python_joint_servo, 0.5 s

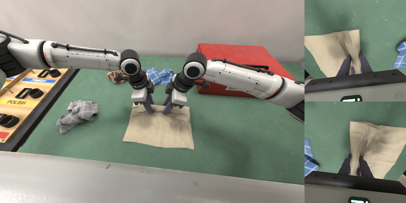R joints 74 29 -82 104 80 -80 -16, 426 -29 821, 0 24 -97, -100 2 0, 32. L joints 92 30 -104 105 92 -64 -18, 425 42 819, 0 -24 -97, 100 -1 1, 34. Torso joints 310. Base. Head 6 54. Camera 142 7 1269, 58 6 -81, 10 -99 0
right.servo_j([1.288, 0.503, -1.429, 1.808, 1.400, -1.395, -0.273])
right.gripper.move(0.032)
left.servo_j([1.599, 0.529, -1.811, 1.829, 1.608, -1.109, -0.310])
left.gripper.move(0.034)
torso.move(0.310)
base.move(0.000, 0.000, 0.000)
head.move(0.101, 0.949)

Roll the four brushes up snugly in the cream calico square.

right.gripper.move(0.031)
left.gripper.move(0.031)
